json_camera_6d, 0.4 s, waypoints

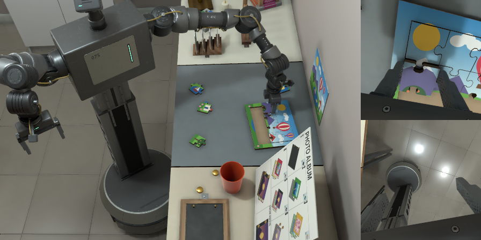R -458 76 1447, 8 62 78, -87 43 -25, 110. L 448 -68 2093, 8 62 78, 8 78 -63, 56. Base. Camera 2557, -8 -62 -78
{"right": {"position": [-0.458, 0.076, 1.447], "rotation": [0.486, 0.659, -0.575, -0.870, 0.425, -0.248], "gripper": 0.110}, "left": {"position": [0.448, -0.068, 2.093], "rotation": [0.993, -0.115, -0.014, 0.081, 0.776, -0.625], "gripper": 0.056}, "base": [0.000, 0.000, 0.000]}

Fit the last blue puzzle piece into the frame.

{"right": {"position": [-0.458, 0.076, 1.447], "rotation": [0.486, 0.659, -0.575, -0.870, 0.425, -0.249], "gripper": 0.110}, "left": {"position": [0.449, -0.066, 2.095], "rotation": [0.993, -0.116, -0.018, 0.079, 0.775, -0.626], "gripper": 0.050}, "base": [0.000, 0.000, -0.001]}
